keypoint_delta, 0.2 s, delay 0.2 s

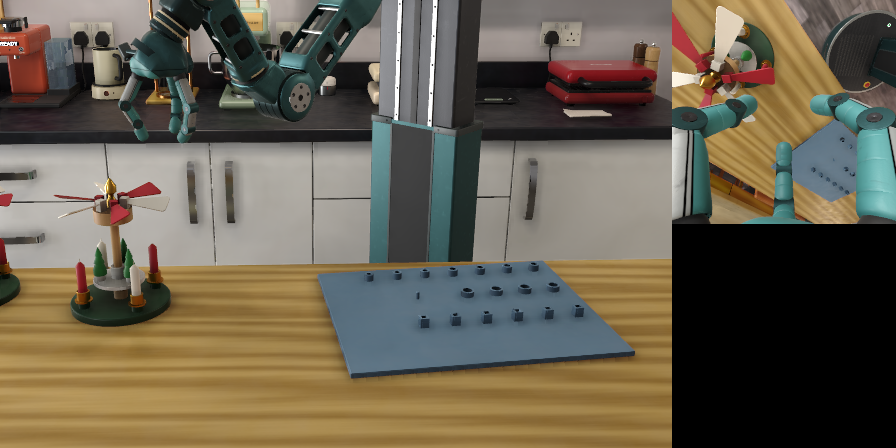R -278 318 1292, 0 100 0, 93 0 38, 60, tips 0 -38 152, 33 19 152, -33 19 152. Base. Camera 600, 0 35 94, 100 -1 0

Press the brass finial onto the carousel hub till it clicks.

R477507479519502508486500494t500511500i490494500m510494500 B500500500
